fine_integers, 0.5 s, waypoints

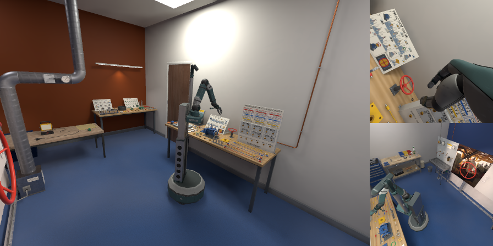R 380 383 1211, 41 12 -91, 34 90 27, 13, tips 15 27 124, 16 66 125, 6 44 74. Base. Camera 376 -1962 1711, -22 93 -28, 97 24 5
37965,38331,121137,5593,26833,2833,1336,1501,2667,12431,1551,6621,12511,625,4384,7406,0,0,0

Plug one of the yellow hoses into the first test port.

40549,37426,118864,5918,25870,3722,1287,1472,2674,12425,1449,6650,12506,621,4378,7407,0,0,0
